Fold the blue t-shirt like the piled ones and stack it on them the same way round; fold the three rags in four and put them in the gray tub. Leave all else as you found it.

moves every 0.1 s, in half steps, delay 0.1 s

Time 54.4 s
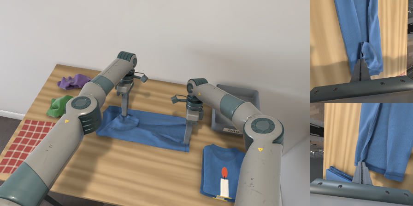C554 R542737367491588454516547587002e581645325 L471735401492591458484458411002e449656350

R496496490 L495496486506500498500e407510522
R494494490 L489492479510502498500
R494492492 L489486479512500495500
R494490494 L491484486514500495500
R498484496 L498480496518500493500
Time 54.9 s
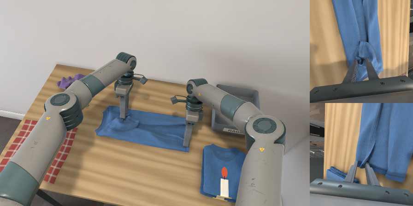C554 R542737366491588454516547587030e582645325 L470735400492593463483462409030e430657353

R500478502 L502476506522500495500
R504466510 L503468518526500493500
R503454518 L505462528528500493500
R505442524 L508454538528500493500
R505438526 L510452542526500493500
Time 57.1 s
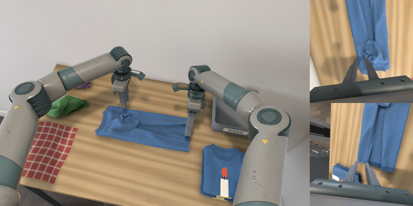C554 R543724371492588454517547587030e582637328 L472724408499600491481491402030e406652361

R495498472 L490498463 B512508493
R495498472500496500500 L488500461498496500500 B513508492
R495498470 L490498459500496500500 B514509492
R497498470500496502500 L490498459500496500500 B514510492
R493498468 L490498459500496500500 B514509492
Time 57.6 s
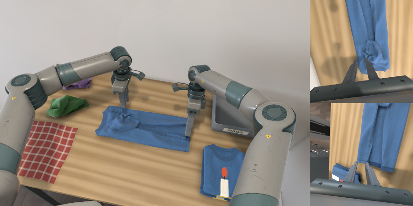C554 R543724372492589454517546587030e586636331 L472724409499600491481491402030e400652369

R491496468500496500500 L488498457 B514509492
R494498466500496500500 L490498458498496500500 B514509492
R495498468500496500500 L490498458498496500500 B514510492
R495498468500496500500e508492496 L488498457500496500500 B514509492
R495498470498496500500 L488498459500496500500 B514509492
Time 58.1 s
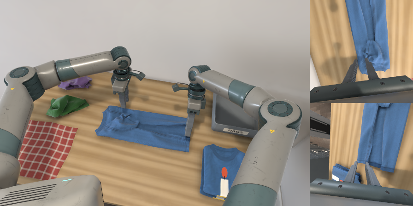C554 R543724371491589454517547587030e590635333 L472724409499600491481491402030e395654378

R495498470498496500500 L490498459500496500500 B513509492
R495498470500496500500 L492498462 B513509493
R495498472500496500500 L490498461498496500500 B512508493
R495498474500496500500 L492498466 B511507494
R497500476 L493498468500496500500 B510507494
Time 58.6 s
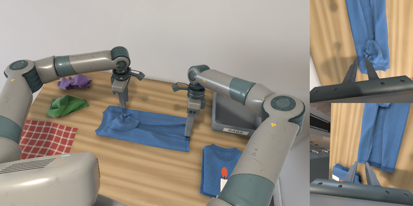C554 R542724371492588454516547587030e592633336 L472724409499600492481492402030e392654387

R497498476500498500500 L493496470 B510506495
R497498480500498500500 L491498474 B509506495
R497498482 L493498476500498500500 B507505496
R497498484500498500500 L495498480 B506504496
R497496486 L497498482498498500500e498498500 B505503497
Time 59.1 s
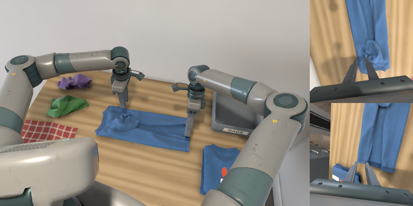C554 R542724371492588454517547587030e594633337 L472724408499600492481492402030e389655393

R499498488 L499498486 B503502498
L498498490 B502502499
hold
hold
hold
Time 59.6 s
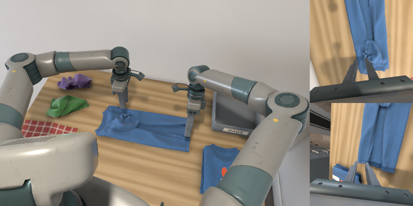C554 R542724371492588454517547587030e594633338 L472723408499600491481491402030e389655396

hold
R498498490504514494500 L518492497500514498500
R497500484509528488500 L534488498500528498500
R497500478513538485500 L550484496498540496500
R499500476515542483500 L556484495498544496503
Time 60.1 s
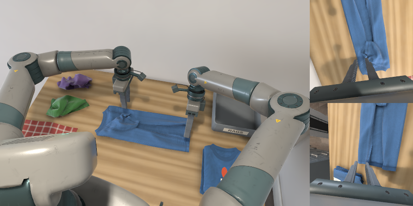C554 R542724370491590457526544586030e596632336 L475723408499600491472491404030e391654396

R499500478515542483500 L560488495498544496500
R499500480515542483503 L560490493500544496500
R499500482513542483500 L562492493500544496500
R499500482513542483500 L564494491500544496500
R499500484515542483500e511474484 L567494489500544496500
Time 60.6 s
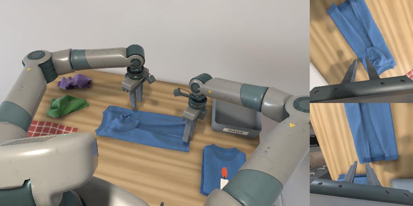C554 R542725365492595470556530577033e602627330 L487721407499599490443491418033e403653398

R499500486515542483500 L567496489500544496500
R499500486515542483500 L567496487498544496500
R498498490513544485500 L569498485498544496500
R498500490513544489500 L571500485498544494500e574492493
R496500492514544491500 L575502483500546494500e577496489
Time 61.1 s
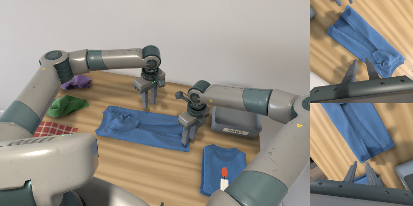C554 R542725363496598482580514558033e604622327 L502720405498599489420492441033e418653398

R496504492516544495500 L577504483500546494500e579500486
R496506494516546495500 L579508480498544494500e583506482
R496508494516546497500 L581514480498544494500e585508478
R496508496514546495500 L583518478498544494500e587510474
R496510496516544497500 L585522478500544494500e591508470
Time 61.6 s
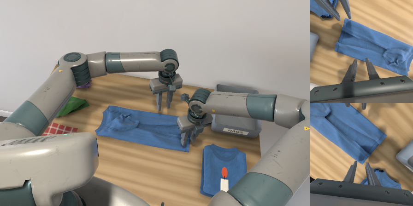C554 R542726362496600494595506530033e607620324 L519722402498599488405494470033e434653395

R498512496516544495500 L587522476500544494500
R498514496516544495500 L589526474500544494500
R498516498514546495500 L591528472498544494500
R498516500514546497500 L591530472498544494500
R498514502514544497500e502518502 L589530472498542494500
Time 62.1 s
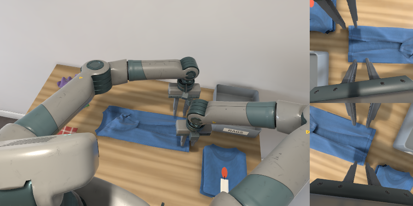C554 R542730361499600506600501499033e608622322 L538728397497599488400498502033e454655388

R498510500512530497500 L563520479500530496500
L533510487
hold
R496498500500502500500
L496498498500500498500
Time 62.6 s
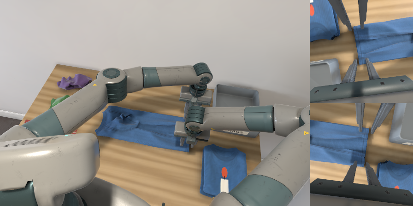C554 R542732362502599512598500482033e608625322 L548731394497599488402499518033e468656381

hold
hold
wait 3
R496498500 L496498500
hold
hold
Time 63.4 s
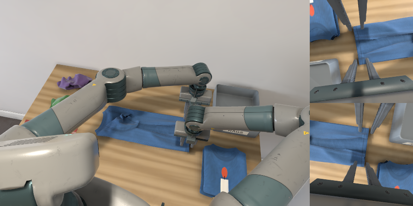C554 R542732362502599512598500482033e608625322 L548732394498599488402500518033e467656381

R492514500 L492512500
R488528501500500500503 L488528501500500500503
R488538501 L486538501
R490536502 L488536503
R494530500 L492530500
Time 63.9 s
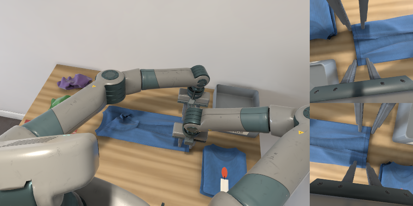C554 R540736362502599512598500482036e607628324 L547736395498599488402500518036e466659381

R496524500 L494524498
R496518500 L496518498
R496514500 L496512500
Re496502506 L498508500
hold
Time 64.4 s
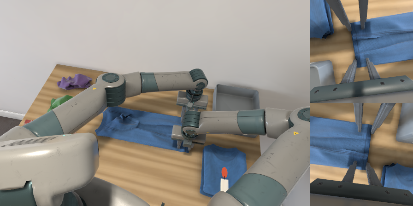C554 R540741362502599512598500482036e607632325 L546740395498599488402500518036e466662380

hold
hold
hold
R498504498500500500493 L496504500500500500493
hold
hold
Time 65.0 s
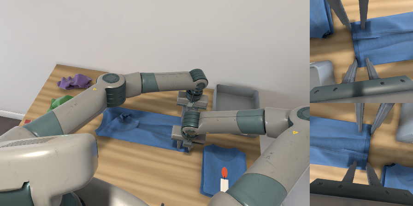C554 R540741362502599512598500482036e606632326 L546740395498599488402500518030e467661379

hold
R498506498500500500494 L498504498500500500494
hold
hold
hold
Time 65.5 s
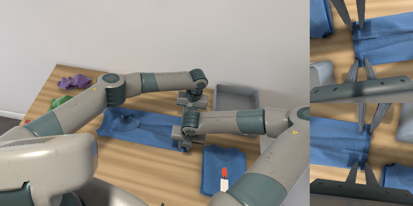C554 R540741362502599512598500481025e606632326 L546740395498599488402500518024e467661379

R498504498500500500493 L496504498500500500493
hold
hold
hold
R498506498500498500493 L496504498500500500494
hold
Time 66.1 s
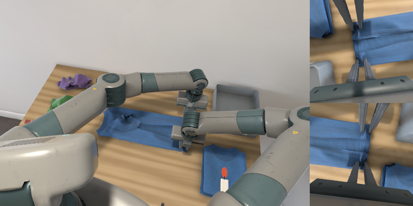C554 R540741363502599512598500481018e606632326 L546741395497599488402500518018e467661380

L498504498
R498504498498500500496 L498504498500500500495
hold
hold
hold
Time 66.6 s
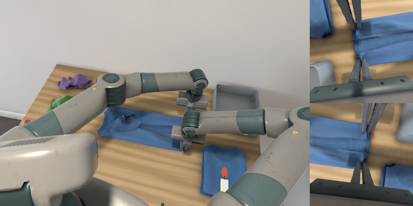C554 R540741363502599512598500482007e606632326 L546741395497599488402500518008e467661379

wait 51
R498490498 L494488498
R496474498 L492472498
R490458500500500500495 L490456500
R484444501 L484444501e483470519
R476436503e490458510 L476436503e475464525
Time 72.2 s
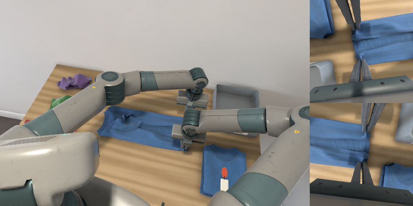C554 R540738363502599511598500482004e606630325 L546738395497599488402500518006e465660381

R468432505e479452517 L466432504
R454426508 L454426506
R444424509 L444424509
R435428511 L435426511
R431434511 L429432511
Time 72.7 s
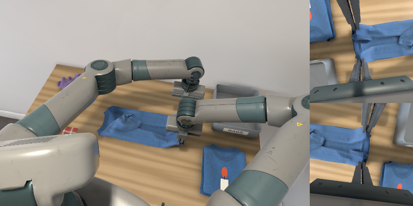C554 R533724364502599512598500482004e602620329 L539724396498599489402500518006e456652388

R429442511500500498500 L427442511498500498500
R427450511500500496500e438462549 L427450511
R423456513e432466551 L425456513498500496500
R421458514498500496500e424468553 L423458515498500496500
R419464514498500496500e424474551 L419462514498500496500
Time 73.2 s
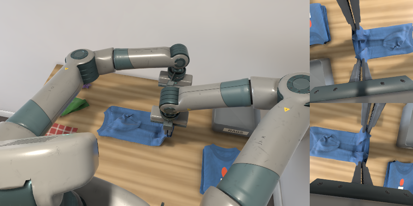C554 R518712366504599512598499482004e591612337 L524712399499599488402501518006e440647395

R419468514500500496500 L417468512498500496500
R419476512500500496500 L417476512498500496500e415488518
R419482512500500496500 L417482512498500496500e415492514
R417492514498500496500 L419492514498500496500
R417500514498500496500 L419500514498500496500
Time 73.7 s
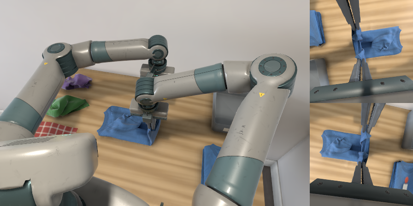C554 R502706369507599511598495482004e574607347 L508706402503599488402505518006e422645399

R417510514500500494500 L417510514498500496500
R417518514500500494500 L417518514498500494500
R419524512500500494500 L417524512
R421528512500500494500 L419528512498500494500
R425530513500500494500e411524530 L425530511
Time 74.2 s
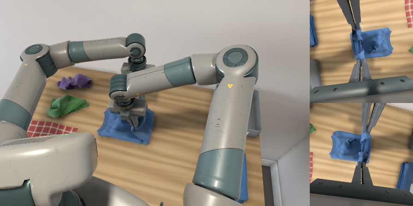C554 R484708372511599510598491482004e555609356 L490708405507599487402509518006e402648399

R429532511e413528526 L431532511498500496500
R436534509500500496500e425526521 L438532509498500496500
R444536507500500496500 L442536509498500496500
R448540508500500496500 L446540508500500496500
R450544508500500496500 L450546508500500496500
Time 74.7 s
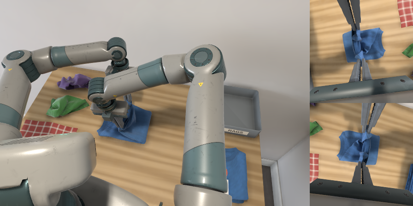C554 R470715375515598510597487482004e537614361 L476715407510598485402513518006e387652396

R452550508500498496500 L452550506500500496500
R456554506 L456554506498500496500
R460560506500500496500 L460558506498500496500
R466558504 L466558504500500496500
R476542503500500498500 L476542503
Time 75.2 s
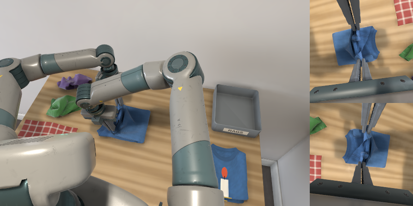C554 R460726376518598509597484482004e524623363 L466726409513598485403516518006e376658392

hold
hold
R500498496500500500500
hold
hold
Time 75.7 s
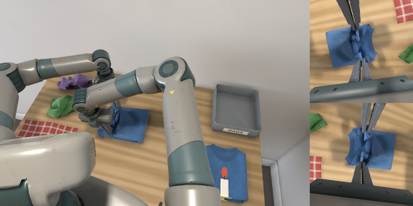C554 R456731377519598509597483482004e519627363 L462731410515598485403517518006e373661390

hold
R502498498
R504498496 L504498496
hold
hold
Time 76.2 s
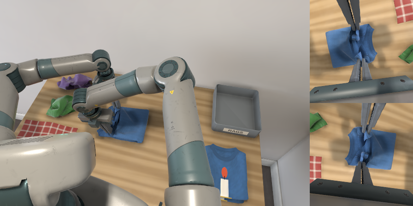C554 R456731377519598509597483482004e519627363 L463731410515598485403517518006e373661390

L502498498
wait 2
R498510500498500490500e476526501 L498508500498500490500e480504491
R494520502497500480500e452552500 L494518500497500480500
R490526502495500472500e436570497 L488524501495500474500e465514482
R488522501495500470500e432574493 L488522501493500470500e447528470
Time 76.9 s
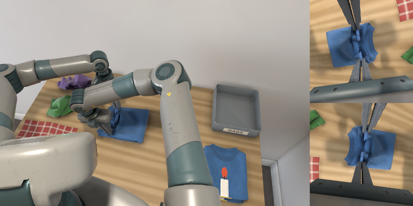C554 R456734377525596507596476482004e517630363 L462733410521597484404523518006e371662389

R490514500495500470500e438582489 L492514502495500470500
R494508498495500474511e453610486 L492510500495500472508
R494504498e475594487 L492504500
R494502500500500494516e494564490 L492500502498500494516
R492498502502500504500e502524496 L490498500500500504500
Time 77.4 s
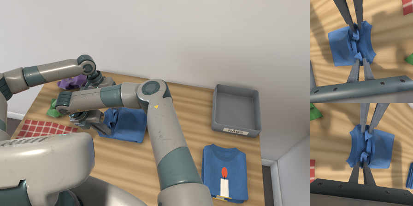C554 R454736377542591504590459483028e506649361 L460736410538591481410541517027e361666383

R490496502504500508503 L488496499502500508503
R484496501503500514500 L484496499503500514500
R480496501505500518500 L480496501505500518500
R476496503505500522500 L476496503505500522500
R474496503505500522505 L474494505505500524505
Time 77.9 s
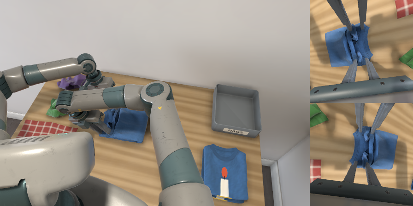C554 R450736378534594506593467483033e508652361 L457736411530594482407533517033e361664383

R470496505505500524500 L470494505505500524500
R466494504505500524500 L466494504505500524500
R462494506505500524500 L462492504505500524500
R462492506505500522500 L464492506505500522500
R474494503503500516500 L472494503503500516500
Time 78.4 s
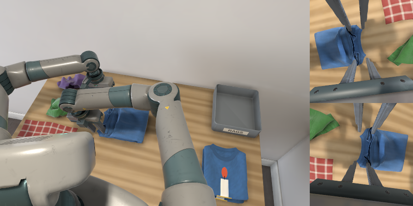C554 R443735380518598509597484482038e513652362 L450735412514598485403516518038e364661386

R486496499502500510503 L486494501502500510503
hold
L500498498
hold
hold
R502498498
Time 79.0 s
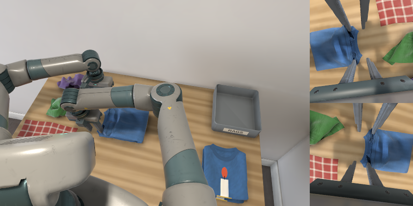C554 R441735380512599510598490482041e515653362 L447735413508599486402511518041e365659387

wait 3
R502478498502500500503 L502478498502500500503
R502460498502500502505 L502460498502500502505
R504452496 L504452500
R508460494500500502503 L510460500500500504504
R522476491 L524476497500500502500
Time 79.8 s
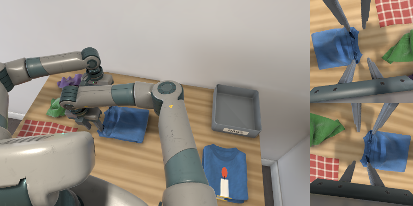C554 R441730380512599511598490482046e516651362 L447731413507599486402510518046e365657387

R539488490500500502503 L540488492
R551496488 L551494488
R553500488 L553498486
R541514490 L539512490
R524530491 L522528493500500500503
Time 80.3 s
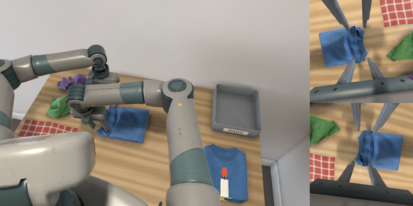C554 R448728379510599511598492482052e525649363 L455728412507599486402509518050e371657390

R510546494 L510546496
R504552496 L504554496e512522499
R504548498 L504550496
R504538496 L502538498
R502526498 L502526498
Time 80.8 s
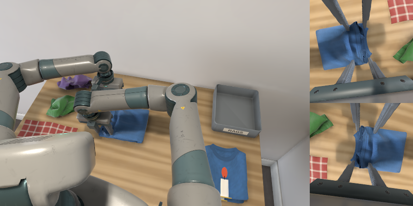C554 R451736378511599510598491482052e527654362 L457736411507599486402509518053e374661390

R500520496 L500518496
R500512498 L500510496502500500497
L500506498502500500509
R500502498500500500500 L500502498
hold
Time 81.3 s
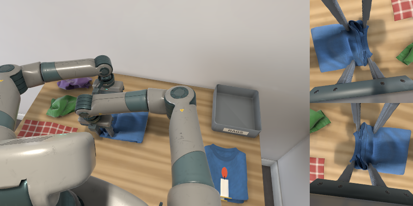C554 R451740378511599510598491482052e527656361 L458740411507599487402509518052e374663390

hold
hold
hold
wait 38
R502504498500500500497 L500502498500500502497
R502506498500500500490 L502504498500500502490
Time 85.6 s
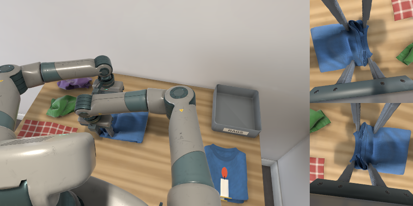C554 R451740378511599510598491482052e526656361 L458740411507599487402509518050e374663390

hold
R504506498500500502490 L502504498500500502490
L502504498
R506506496 L502504498500500502490
R506506496500500500490 L504504498500500500490
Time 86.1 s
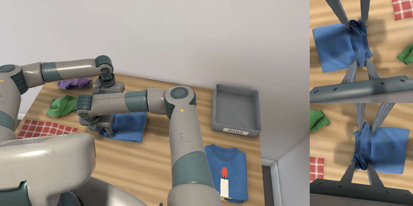C554 R452740378511599510598491482042e527656361 L458740411507599486402509518025e375663390

R508506496500500500490 L504506496500500502490
R510506496500500500490 L506506496
R508506496500500502490 L506506496500500502492
R510506496500500502490 L508506496
R510506496500500502490 L508508496500500500494
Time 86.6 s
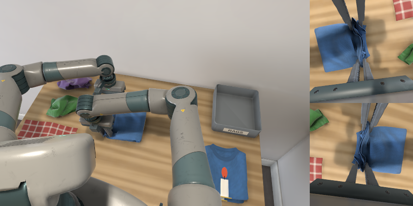C554 R453740378512599511598490482021e528656361 L459740411507599486402509518012e376663390

R510508496500500502490 L510508496500500500494
R512508497500500502492 L510508496
R510508496498502502493 L510508494
R508508496498502500494
R506508496498500500495
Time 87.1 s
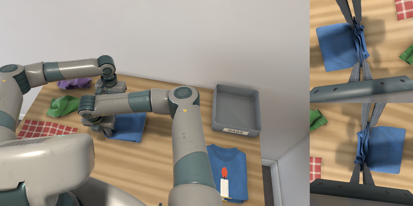C554 R454740377511599511598491482009e530656361 L461740411507599486402509518009e377663390

R506508498500500500495
hold
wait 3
R506506496 L502506498
R506498496 L504498498
R506488496 L504488496
